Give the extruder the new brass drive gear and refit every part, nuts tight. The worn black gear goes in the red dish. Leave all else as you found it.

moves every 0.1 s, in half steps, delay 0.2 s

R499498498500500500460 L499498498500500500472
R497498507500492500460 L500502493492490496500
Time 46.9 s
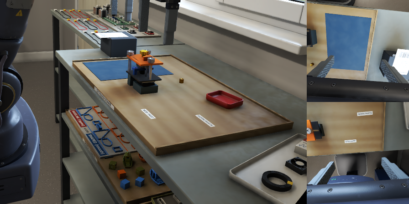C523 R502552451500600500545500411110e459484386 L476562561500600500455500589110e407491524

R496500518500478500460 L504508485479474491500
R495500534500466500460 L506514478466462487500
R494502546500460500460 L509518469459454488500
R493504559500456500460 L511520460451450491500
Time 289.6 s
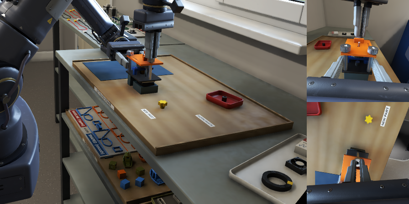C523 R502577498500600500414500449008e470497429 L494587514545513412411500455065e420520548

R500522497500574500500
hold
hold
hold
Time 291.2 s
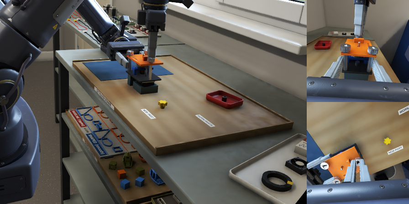C523 R502576498500600500521500402008e478500425 L494587514544513411411500455065e420520548

R500500497500378500500
R499500498500380500500
R499500498500378500500
R499500498500378500500
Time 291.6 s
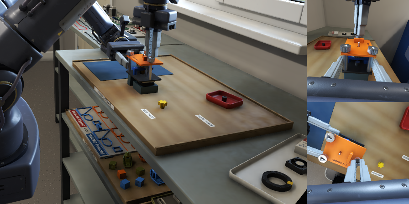C523 R503576498500600500590500456008e483503423 L494587514544513411411500455065e420520548

R499500498500380500500e525524494
R499500498500380500500
R499500496500380500500
R499498498500378500500
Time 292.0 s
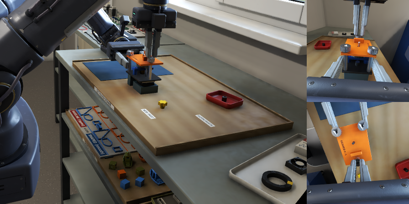C523 R502576498500600500590500543008e488507421 L494587514545513411411500455065e420520548

R499500498500378500500
R499500498500378500500e522526496
R498498497500380500500
R500500497500378500500
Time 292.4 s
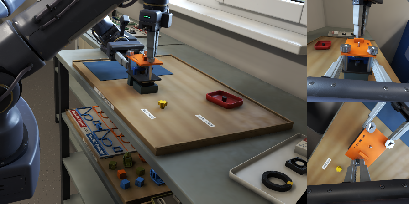C523 R503576498500600500523500597008e491511420 L494587514545513411411500455065e420520548

R499500498500376500500
R499500498500386500500e517526500
R499498498500428500500
hold
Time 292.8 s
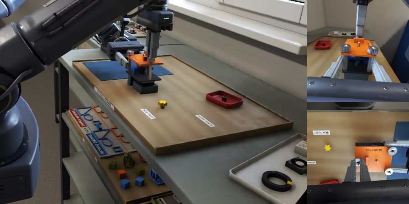C523 R502576498500600500430500572008e496517420 L494587514545513411411500455065e420520548

hold
hold
R499512498
R499524498500508500500
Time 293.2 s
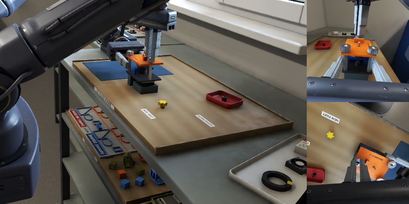C523 R502576498500600500417500556008e497518420 L494587514545513411411500455065e420520548

R499522496500548500500
R499522496500594500500
R499522496500618500500
R498522497498624501500e491490504
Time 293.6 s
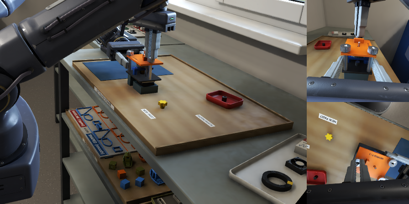C523 R502577498500600500426500567008e496517420 L494587514545513411411500455065e420520548

R498522497498624501500e492492506
R498522497500624503500
R499522498500624500500
R499522498500622500500
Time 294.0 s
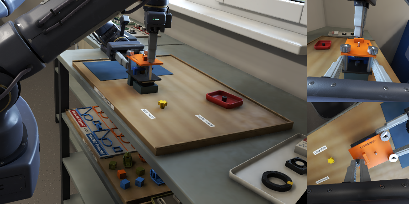C523 R503577498500600500515500599008e492512420 L494587514545513411411500455065e420520548

R499522498500622500500
R499522498501624502500e486490508
R497522500500622500500e487492509
R497522500500624500500
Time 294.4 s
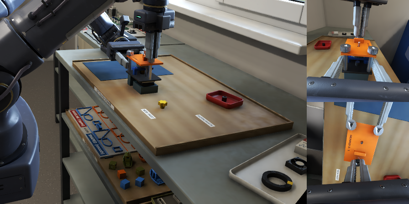C523 R503577498500600500581500559008e489508421 L494587514545513411411500455065e420520548

R497522500500622500500
R500522500500622500500
R500522500500624500500
R500522500500624500500
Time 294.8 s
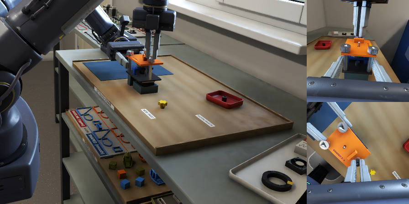C523 R502577498500600500593500464008e483504423 L494587514545513411411500455065e420520548

R500522500500622500500
R500522500500624500500e483494515
R500522500500622500500e485496513
R500522500500622500500
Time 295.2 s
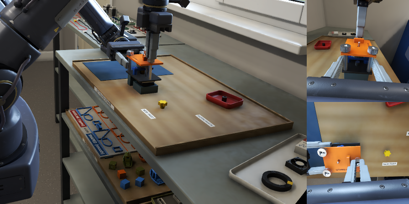C523 R502577498500600500540500408008e479501425 L494587514545513411411500455065e420520548

R502522499500624500500
R502522499500622500500
R502522499500626500500
R500522497500624500500
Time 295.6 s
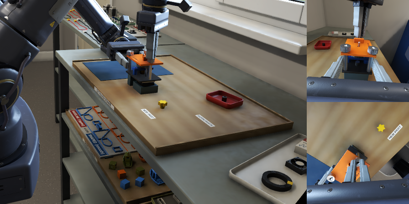C523 R502577498500600500444500417008e473498428 L494587514545513411411500455065e420520548

R500522497500622500500
R500522497500614500500e483498517
R500522497500576500500
hold
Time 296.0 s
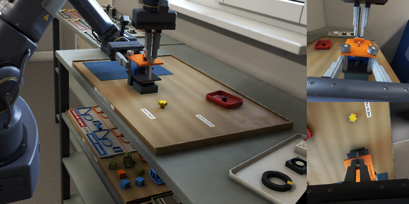C523 R502577498500600500402500481008e468496431 L494587514545513411411500455065e420520548

hold
hold
R500508497500452500500
R500496497500402500500
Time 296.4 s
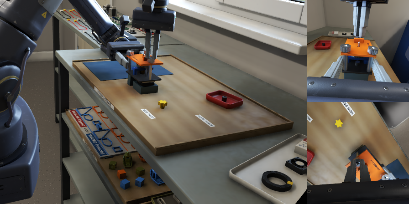C523 R502577498500600501401500514008e467496432 L494587514545513411411500455065e420520548

R500492497500382500500
R499492498500378500500
R498498497500380500500
R498500497500378500500
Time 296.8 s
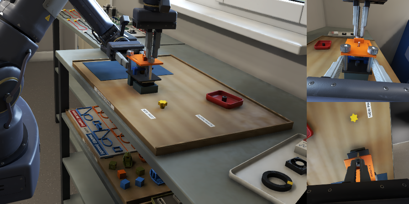C523 R503576498500600500410500457008e470497429 L494587514545513411411500455065e420520548

R499500498500380500500e531514485
R499500498500380500500
R500500497501380502500
R500498497501378502500
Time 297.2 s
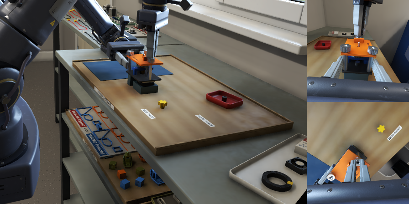C523 R502576498500600500477500403008e475499427 L494587514545513411411500455065e420520548

R500498497500380500500
R499500498502378499500
R498500497500378500500
R498500497500378500500e527522493
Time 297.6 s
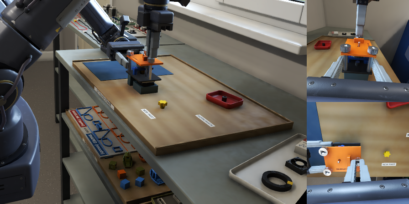C523 R503576498500600500561500421008e480502424 L494587514545513411411500455065e420520548

R499500498500380500500
R500500497500378500500
R499500498500376500500
R499500498500380500500
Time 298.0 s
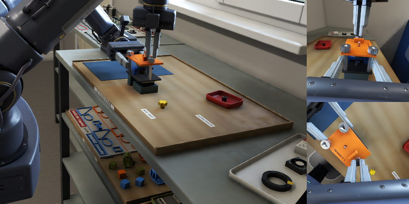C523 R502576498500600500600500498008e485505422 L494587514545513411411500455065e420520548

R499500498500378500500e524524495
R499498498500378500500
R499500498500380500500
R499500498500378500500
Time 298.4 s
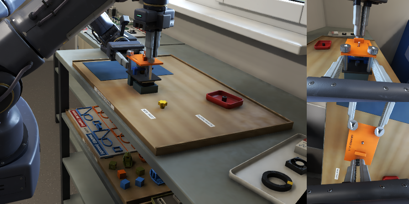C523 R503576498500600500563500578008e490509421 L494587514545513411411500455065e420520548

R498500497500378500500e519526496
R499500498501380502500
R500498497501380502500
R500498497500386500500
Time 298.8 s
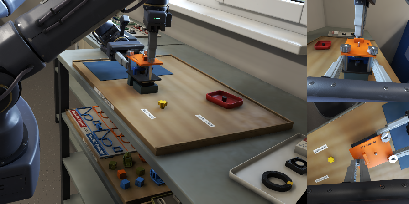C523 R502576498500600500478500598008e494514420 L494587514545513411411500455065e420520548

R499500498502428499500
R499500498
R499500498500496500500
R499498498
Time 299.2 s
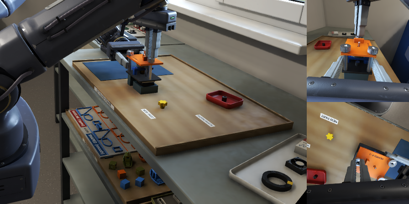C523 R503576498500600500418500557008e496517420 L494587514545513411411500455065e420520548

hold
R498500497
R498512497
R499524498500508500500
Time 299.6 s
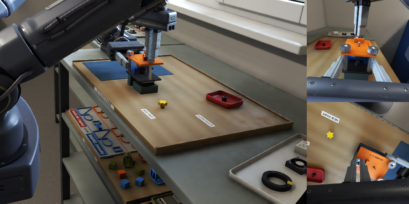C523 R503576498500600500417500555008e496518420 L494587514545513411411500455065e420520548

R500522497500550500500e504506502
R500522497500594500500e498498504
R500522497500618500500e492492503
R500522497498622501500
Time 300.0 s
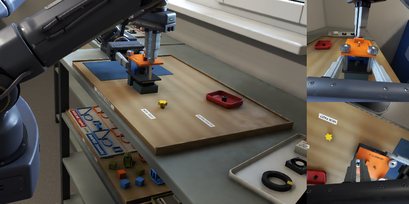C523 R502577498500600500433500574008e496516419 L494587514545513411411500455065e420520548

R500522497498622501500
R500522497500622500500
R499522498500624500500
R499522498500622500500
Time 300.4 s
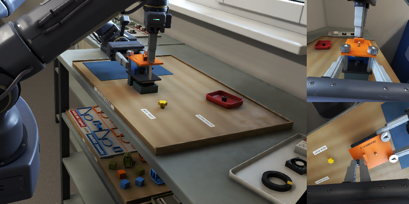C523 R502577498500600500503500600008e493513420 L494587514545513411411500455065e420520548

R499522498500624500500e487488507
R499522498500624500500e490490507
R499522498500622500500
R499522498500622500500
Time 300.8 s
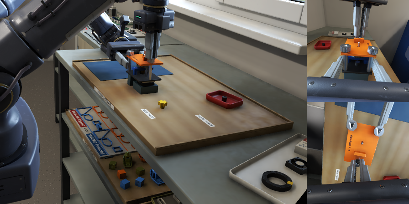C523 R502577498500600500580500560008e489509421 L494587514545513411411500455065e420520548

R499522498500624500500
R499522498500620500500
R499522498500620500500
R499522498500624500500
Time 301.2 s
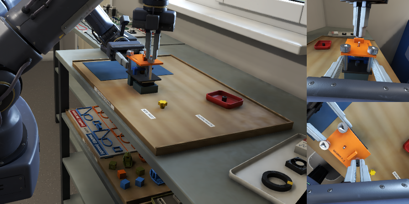C523 R502577498500600500594500465008e483503423 L494587514545513411411500455065e420520548

R499522498500622500500e485494513
R499522498500622500500
R499522498500622500500
R499522498500622500500
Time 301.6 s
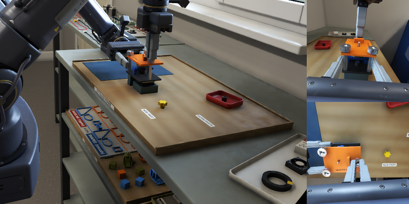C523 R502577498500600500542500409008e479501425 L494587514545513411411500455065e420520548

R500522500500624500500
R500522500500616500500
R500522500500576500500
R499522498
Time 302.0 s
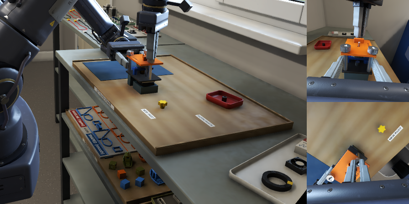C523 R502577498500600500456500410008e474498427 L494587514545513411411500455065e420520548

R499522498500506500500
hold
R499520498
R499506498
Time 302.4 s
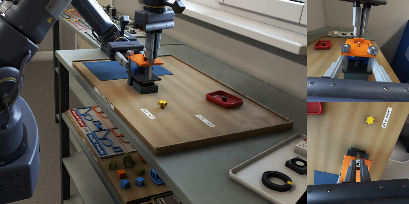C523 R503577498500600500430500429008e472498429 L494587514545513411411500455065e420520548

R498494497500502500518
R496492498
hold
R499496498
R500498497
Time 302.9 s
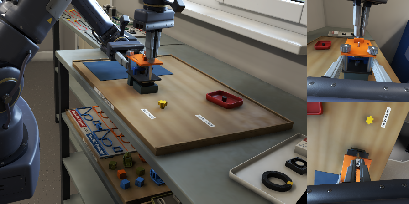C523 R502576498500600500429500430012e471497429 L494587514545513411411500455065e420520548

hold
hold
hold
R499508498
R499516498
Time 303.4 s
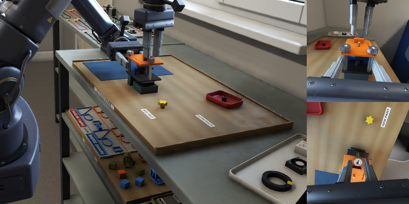C523 R502576498500600500429500430026e471497428 L494587514545513411411500455065e420520548

R500516497
R500508497
hold
hold
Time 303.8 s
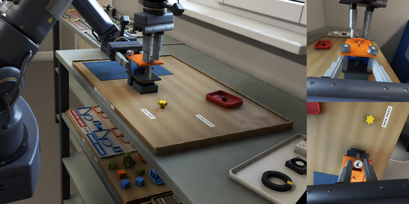C523 R503579498500600500429500430026e472498429 L494587514545513411411500455065e420520548

R499498498500500500474
hold
hold
hold
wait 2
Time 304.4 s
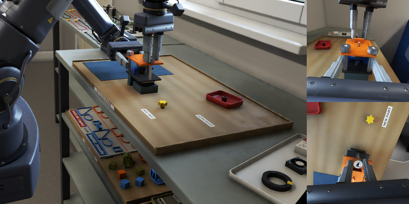C523 R502579498500600500429500430020e472498429 L494587514545513411411500455065e420520548

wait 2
R499500498500526500500
R499500498500554500500e495500504
R499500498500566500500
R500500497502564499500
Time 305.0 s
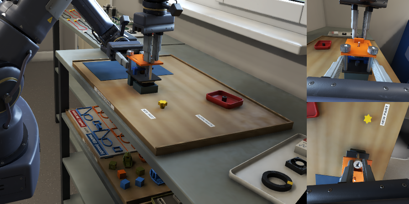C523 R502579498500600500418500443019e471497429 L494587514544513411411500455065e420520548

R500500497502542499500
hold
hold
hold
